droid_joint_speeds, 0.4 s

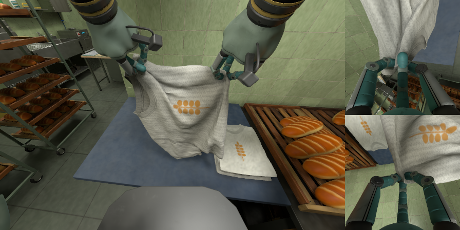R joints 135 35 -82 119 149 -126 84, 414 -145 525, 55 -5 -83, 60 72 35, 4, tips 0 -10 146, 11 6 146, -6 4 148. L joints 128 32 -77 115 143 -123 136, 440 106 527, 55 -6 -83, -83 -15 -53, 20, tips 0 -3 143, 12 -15 144, 27 16 123. Torso joints 411. Base. Head 0 42. Camera 109 0 652, 74 0 -67, 0 -100 0

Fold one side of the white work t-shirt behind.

[0.11, -0.02, -0.01, -0.09, 0.06, -0.04, -0.02, 0.71, 0.000, 0.000, 0.000, 0.000, 0.000, 0.000, 0.000, 0.000, 0.000, 0.08, -0.02, 0.04, -0.08, 0.07, -0.08, -0.05, 0.77, 0.000, 0.000, 0.000, 0.000, 0.000, 0.000, 0.000, 0.000, 0.000, -0.001, 0.000, 0.000, 0.000, 0.00, 0.00]
